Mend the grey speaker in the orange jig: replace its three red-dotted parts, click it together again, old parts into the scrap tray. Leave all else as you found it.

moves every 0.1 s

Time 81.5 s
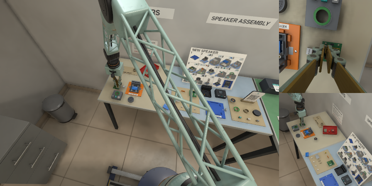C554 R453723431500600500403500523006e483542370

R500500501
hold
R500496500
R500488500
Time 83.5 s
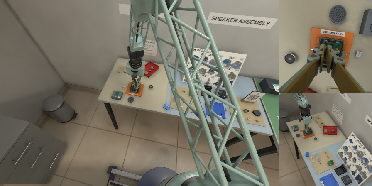C554 R492713421500600500403500524006e508524371

hold
R499505499
R499508498
R500509499500501500500
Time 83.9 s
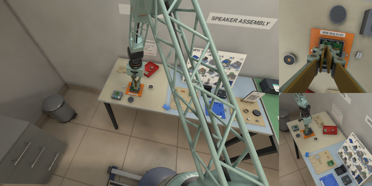C554 R492715420500600500403500524006e507525371

R500506500
R500504500
hold
hold
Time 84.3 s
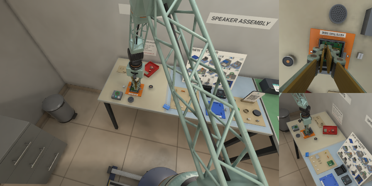C554 R492717421500600500403500525006e507526372

R500501500500500500510
R500500500500500500505
hold
hold
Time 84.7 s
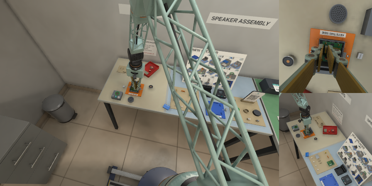C554 R492717421500600500403500525013e507526372

hold
hold
R500499500
R500491500
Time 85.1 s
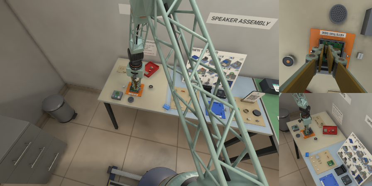C554 R492717421500600500403500525011e507526372

R499481500500501500500
R497474501500508500500
R493475503500517500500
R487486504499527500500
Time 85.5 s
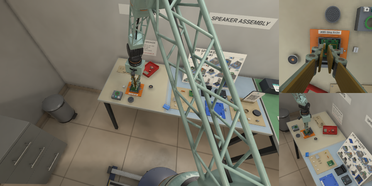C554 R491707421500600501407499537011e508519368

R482496507499534500500
R479503507499537499500
R479505507500538500500
R479505507501539500500
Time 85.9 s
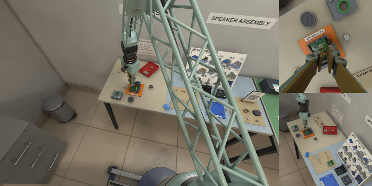C554 R483707424500600499434501575011e502521367

R480506508501538500500
R480506506500538501500
R480506507501538501500
R481507507501538501500
